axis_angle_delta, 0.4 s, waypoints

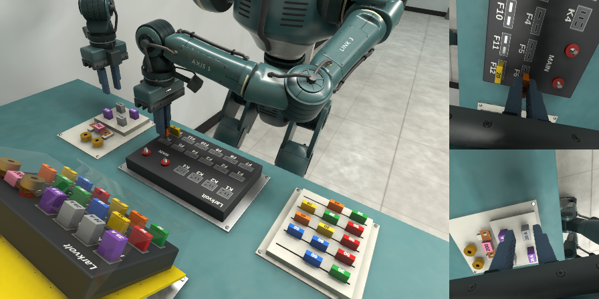R 349 -351 888, 0 0 -100, -100 0 0, 28. L 406 -105 881, 0 0 -100, 100 0 0, 8. Base. Camera 815 303 1265, -68 -39 -61, -54 84 7

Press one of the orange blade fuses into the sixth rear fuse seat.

right position: 0.0 0.0 0.0
left position: 0.0 0.2 -0.8; gripper: 0.0
base: 0.0 0.0 0.0
